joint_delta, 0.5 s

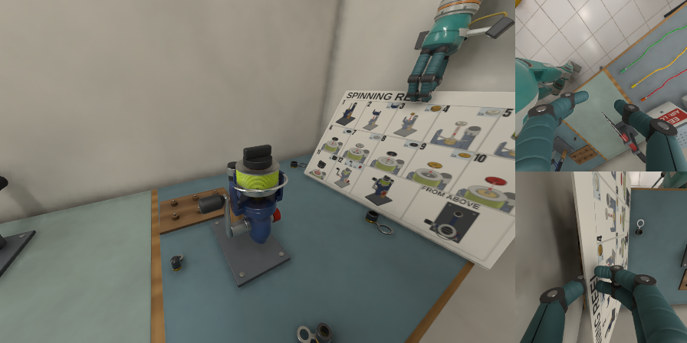R joints -48 84 66 92 98 -103 -89, 203 -642 252, 3 6 -100, 25 97 6, 0, tips 0 -15 147, 12 -1 138, -12 -1 138. L joints 92 105 -57 127 -60 100 80, 291 339 334, 1 0 -100, 85 53 1, 47, tips 0 27 145, 12 -26 147, -12 -48 147. Torso joints 485. Base. Head -46 26. Camera 172 -66 272, 63 -65 -43, -72 -70 0

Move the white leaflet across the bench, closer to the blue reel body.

R506502517555509486560501t500530484i500485493m500485493 L501500501500500501501500t500500499i500501500m500500500 B500500500
